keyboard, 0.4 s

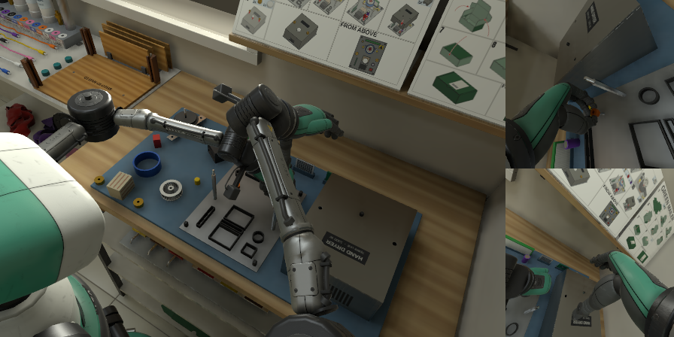R 120 517 515, 24 97 6, 67 -21 71, 96, tips 15 -12 123, 21 106 124, 4 106 125, -13 107 122, -28 104 102. L 87 753 579, 4 97 24, -98 -1 20, 8, tips 15 -36 124, 25 -61 127, 6 -56 124, -10 -42 57, -22 -42 52. Base. Camera 811, 3 75 66, 100 -4 0

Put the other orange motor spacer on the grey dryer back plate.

L> d1 f5 x8
